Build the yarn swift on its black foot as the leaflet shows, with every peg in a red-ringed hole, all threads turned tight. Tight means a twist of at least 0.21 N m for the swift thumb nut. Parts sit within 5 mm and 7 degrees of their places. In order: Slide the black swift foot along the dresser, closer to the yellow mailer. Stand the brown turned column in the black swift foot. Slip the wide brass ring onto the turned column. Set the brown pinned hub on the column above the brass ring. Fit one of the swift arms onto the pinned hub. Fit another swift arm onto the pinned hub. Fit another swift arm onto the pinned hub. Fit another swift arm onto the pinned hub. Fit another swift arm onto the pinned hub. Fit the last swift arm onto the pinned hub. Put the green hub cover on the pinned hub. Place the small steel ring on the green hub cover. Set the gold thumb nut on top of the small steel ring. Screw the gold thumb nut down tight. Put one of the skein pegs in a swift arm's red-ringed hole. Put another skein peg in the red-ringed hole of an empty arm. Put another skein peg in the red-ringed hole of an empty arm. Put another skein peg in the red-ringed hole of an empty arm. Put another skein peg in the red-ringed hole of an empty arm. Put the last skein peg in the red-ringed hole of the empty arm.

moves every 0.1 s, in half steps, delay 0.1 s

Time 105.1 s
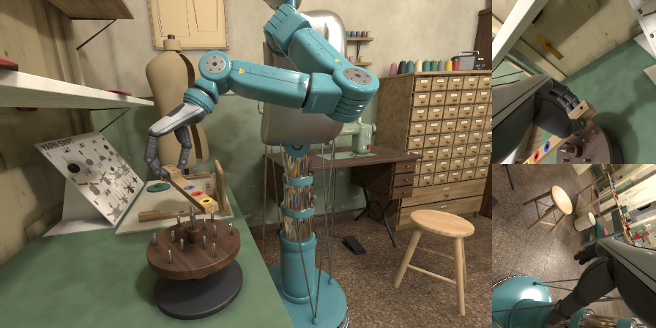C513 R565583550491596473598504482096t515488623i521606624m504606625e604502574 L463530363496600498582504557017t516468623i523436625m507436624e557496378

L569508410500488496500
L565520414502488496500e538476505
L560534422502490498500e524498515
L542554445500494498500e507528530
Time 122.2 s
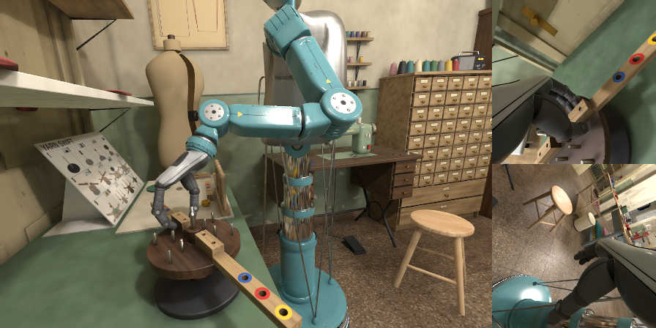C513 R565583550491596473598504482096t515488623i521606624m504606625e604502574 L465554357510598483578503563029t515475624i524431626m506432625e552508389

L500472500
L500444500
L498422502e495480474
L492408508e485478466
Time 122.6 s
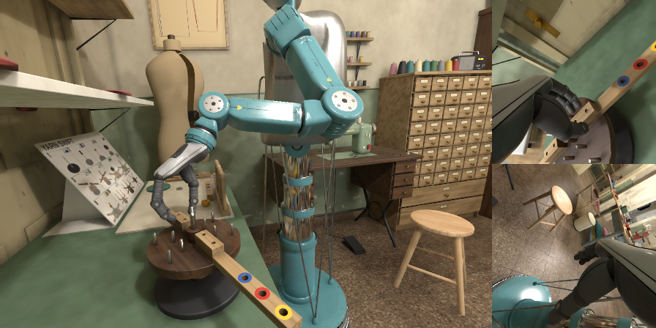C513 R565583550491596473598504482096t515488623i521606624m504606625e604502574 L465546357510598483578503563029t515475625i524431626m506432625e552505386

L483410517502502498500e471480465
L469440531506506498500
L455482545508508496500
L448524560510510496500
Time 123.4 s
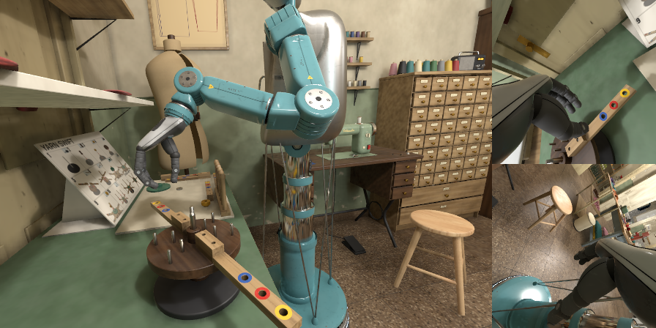C513 R565583550491596473598504482096t515488623i521606624m504606625e604502574 L451539376513599491584494554029t515475625i524431626m506432625e536506382

L491550600512512494500
L503544604512514494500
L511542606512514494500e495522532
L517538606512512494500
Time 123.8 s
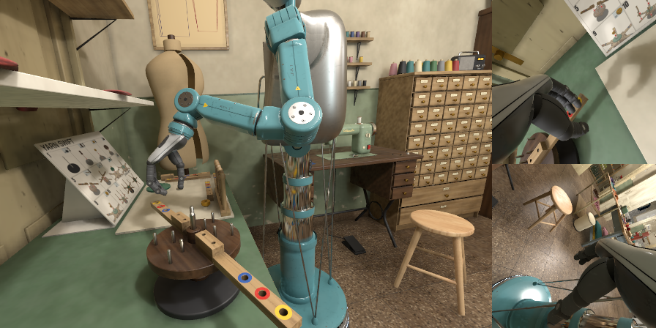C513 R565583550491596473598504482096t515488623i521606624m504606625e604502574 L449550397518598497588485545029t515475625i524431626m506432625e532512389

L521534603510512494500
L523534605510514492500
L523534605510514492500
L523534605510512492500
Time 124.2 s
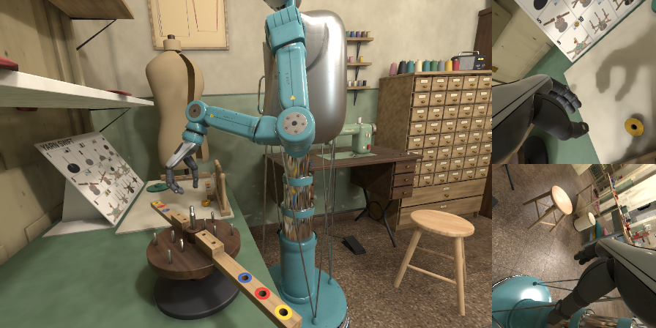C513 R565583550491596473598504482096t515488623i521606624m504606625e604502574 L454558419523597502591478535029t515475625i524431626m506432625e531517398

L523534603510512492500
L521530593508512494500
L518524577506510494500
L512518554506506496500
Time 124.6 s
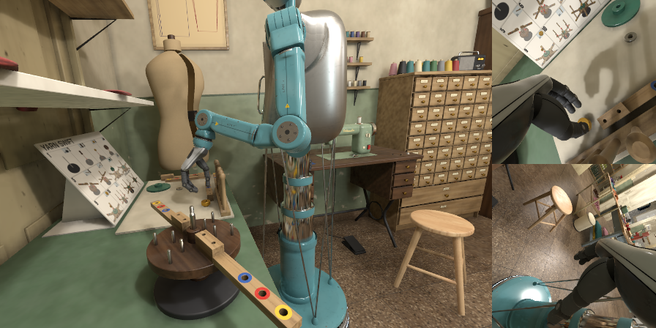C513 R565583550491596473598504482096t515488623i521606624m504606625e604502574 L459566443529595506592470524029t515475625i524431626m506432625e530521410

L507510532504504498500
L505506516502502498500
hold
L500500502
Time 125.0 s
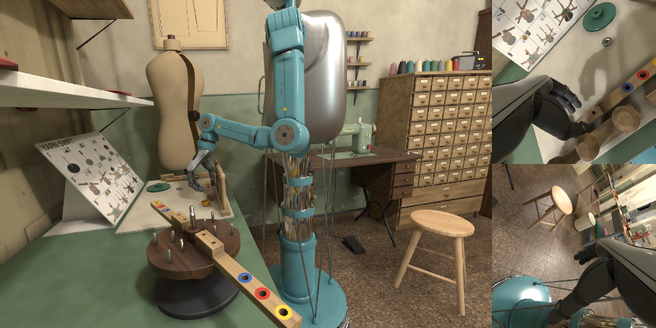C513 R565583550491596473598504482096t515488623i521606624m504606625e604502574 L461568449531595507592468522029t515475625i524431626m506432625e530522412

hold
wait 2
L502508502
L506516504
L508528506
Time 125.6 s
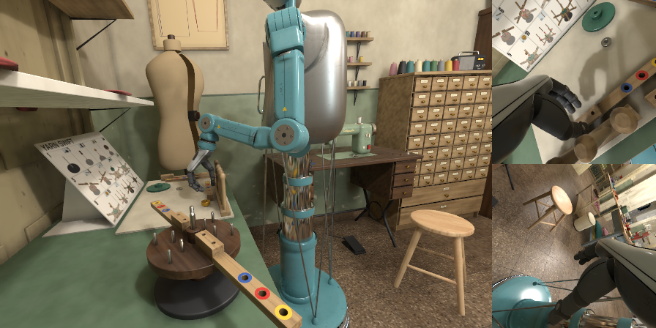C513 R565583550491596473598504482096t515488623i521606624m504606625e604502574 L461569450531595507592468522029t515475625i524431626m506432625e531522413

L506536504t500496500i500504500m500503500
L504532504t500495499i500503499m500501499
L502524502t501488497i499506498m500505498
L500512500t500498500i500502500m500501500
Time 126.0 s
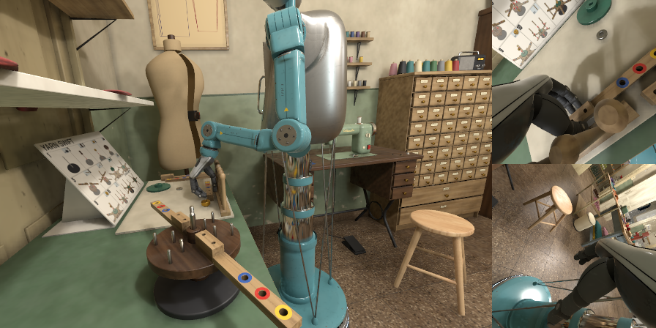C513 R565583550491596473598504482096t515488623i521606624m504606625e604502574 L462575451532595507592468521024t515472625i524434626m506433625e532522414

Lt500493499i500504500m500503500
Lt501486496i499508498m500505498
Lt502478492i498511496m500509496
hold
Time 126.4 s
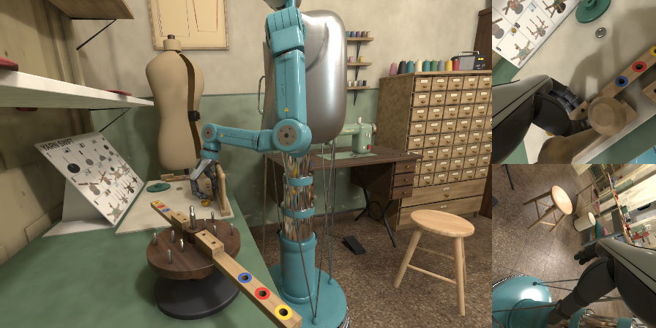C513 R565583550491596473598504482096t515488623i521606624m504606625e604502574 L462576451531595507592468522020t516470624i524436625m506435624e532522414

Lt502479493i499512497m499509497
hold
hold
Li498512496
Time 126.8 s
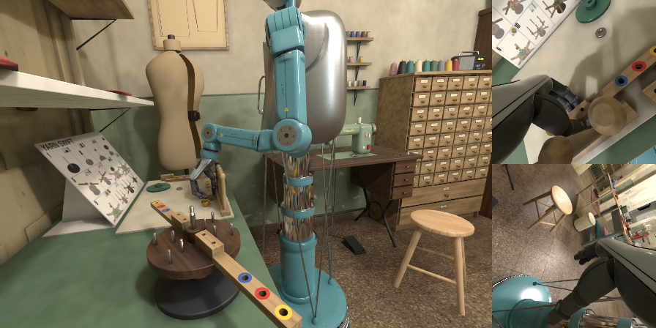C513 R565583550491596473598504482096t515488623i521606624m504606625e604502574 L462576451531595507592468522018t516469624i524436625m506436624e532522414

hold
hold
L500490498
L498476496500502500500e492498488
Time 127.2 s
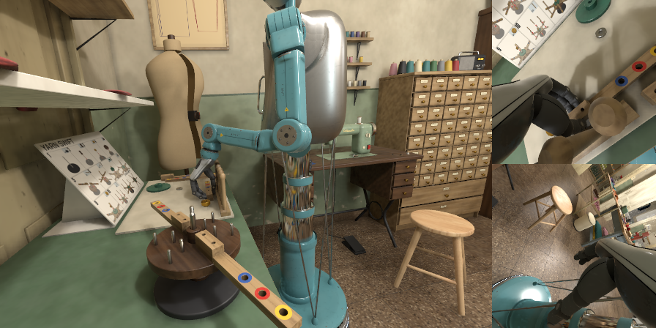C513 R565583550491596473598504482096t515488623i521606624m504606625e604502574 L462576451531595507592468522018t516469624i524436625m506436624e532522414

L483464485500506500500
L467460467500510502500
L446456448500516504500
L436454436500520504500
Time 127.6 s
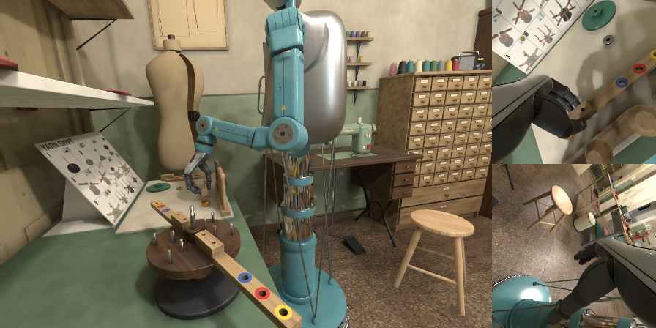C513 R565583550491596473598504482096t515488623i521606624m504606625e604502574 L458568446531595505594469517018t516468624i524436625m506436624e529521410

L430452428500522504500
L430450426500524504500
L437448422500528504500
L447448418500530506500
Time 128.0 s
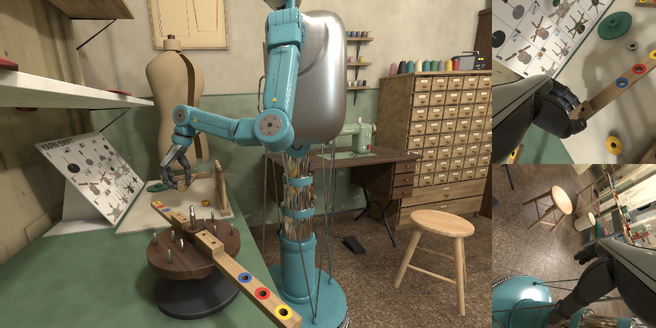C513 R565583550491596473598504482096t515488623i521606624m504606625e604502574 L443558430528596500596472500018t516468624i524436625m506436624e518517399

L463448409500536508500
L483448404502540510500
L513452404504546510500
L537454405504550510500
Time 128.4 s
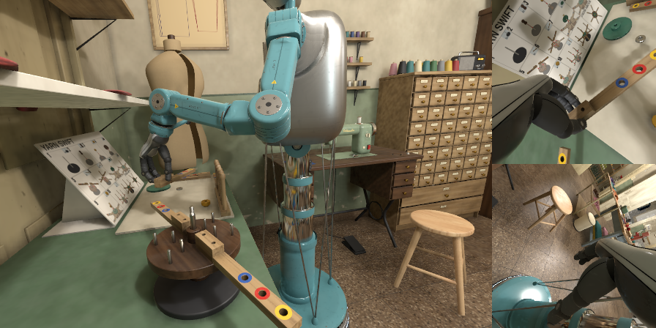C513 R565583550491596473598504482096t515488623i521606624m504606625e604502574 L436547411522597494594478474018t516468624i524436625m506436624e514507385

L555458410504550510500e566446438
L563462414504550508500e569456456
L567464414504552508500e565462470
L567466414506552508500e555468478
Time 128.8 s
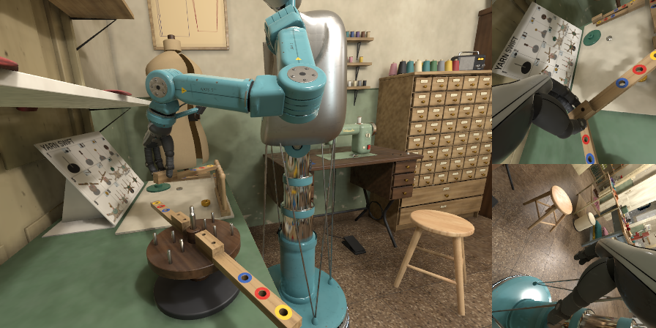C513 R565583550491596473598504482096t515488623i521606624m504606625e604502574 L448538391511599491579485440018t516468624i524436625m506436624e528496371

L571472414508548506500e546476487
L575480414508546504500
L579486413506544502500
L581492415506542502500
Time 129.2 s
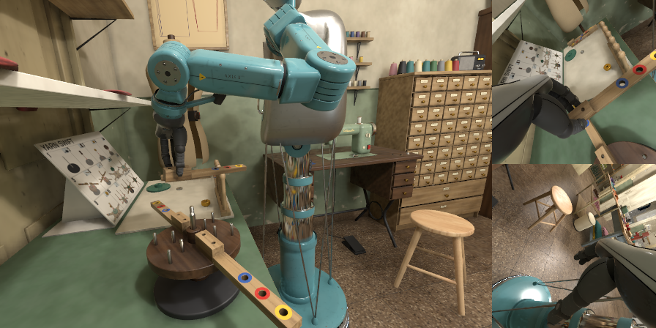C513 R565583550491596473598504482096t515488623i521606624m504606625e604502574 L464532371502600494551494414018t515468624i524436625m506436624e540489368

L581498417506540500500
L581506419506538500500
L578516427506532498500t501480493m500510496
L568530440504526498500
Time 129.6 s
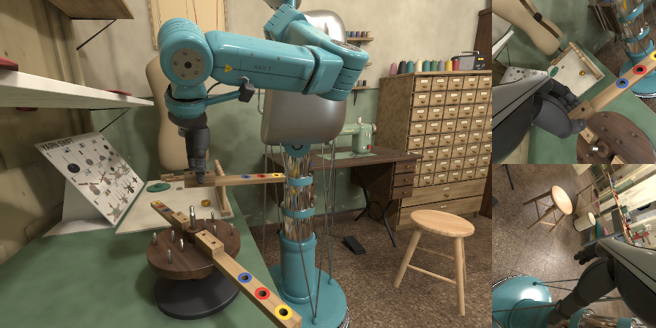C513 R565583550491596473598504482096t515488623i521606624m504606625e604502574 L480532354498600499526499403018t515468624i524436625m506436624e543485366

L549552458502518498500
L527570477502510498500
L512560492
L506540498
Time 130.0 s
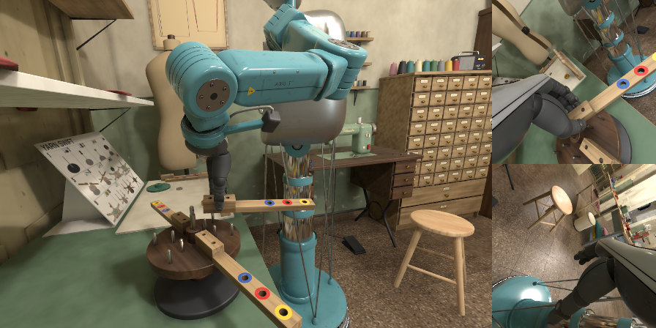C513 R565583550491596473598504482096t515488623i521606624m504606625e604502574 L487543348498600501517501401018t515468624i524436625m506436624e542485366

L502520502
L502508502
hold
L500500500
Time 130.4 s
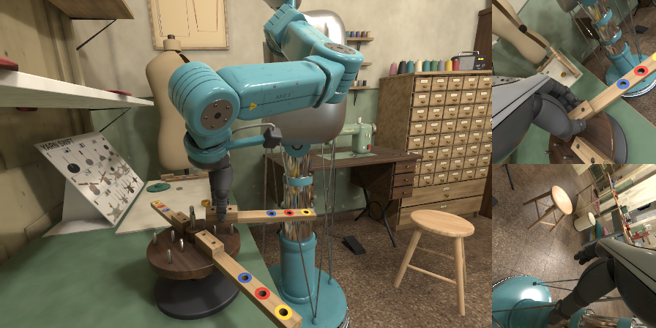C513 R565583550491596473598504482096t515488623i521606624m504606625e604502574 L487547348499600500517501401018t515468624i524436625m506436624e541487367

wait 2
L500500500498500498500
L500500500494500496500
L500498502490500492500
L500498504486498490500
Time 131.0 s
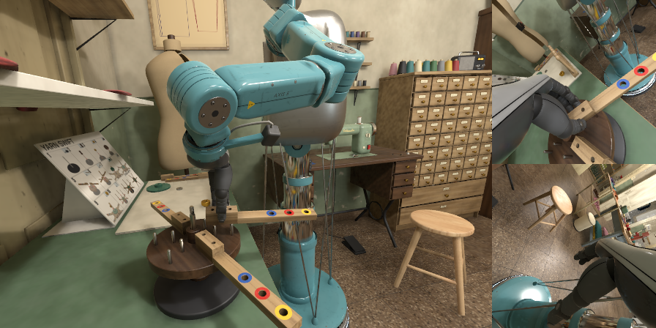C513 R565583550491596473598504482096t515488623i521606624m504606625e604502574 L487547348501600497517497402018t515468624i524436625m506436624e541487367

L500498504484498491500
L500498504484498493500t503481494i498512496
L500500502488500494500
L500500502494500496500
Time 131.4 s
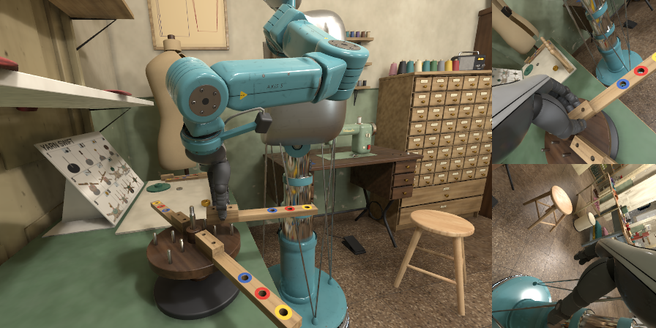C513 R565583550491596473598504482096t515488623i521606624m504606625e604502574 L488546349507599485518484403018t515469624i523436625m506436624e544486366

hold
hold
hold
L500500500498500498500
L500504500498502498500
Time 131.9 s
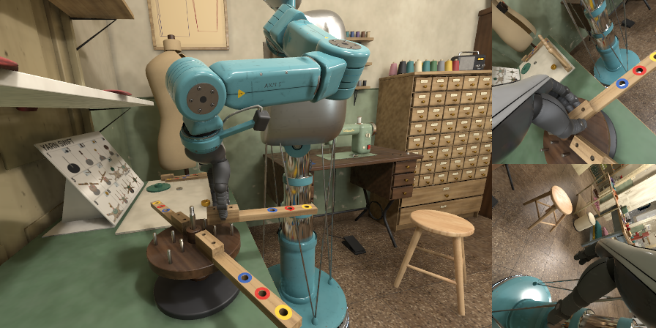C513 R565583550491596473598504482096t515488623i521606624m504606625e604502574 L488546349508598484518483403018t516469624i523436625m506436624e544486366

L500508502498502498500
L500510502
L500508500
L500508500
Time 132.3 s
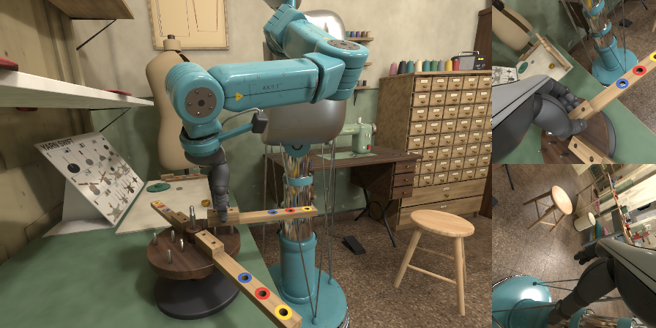C513 R565583550491596473598504482096t515488623i521606624m504606625e604502574 L488548349509598483517481403018t516469624i523436625m506436624e544486366

L500508500
L500508500
L500506500
hold
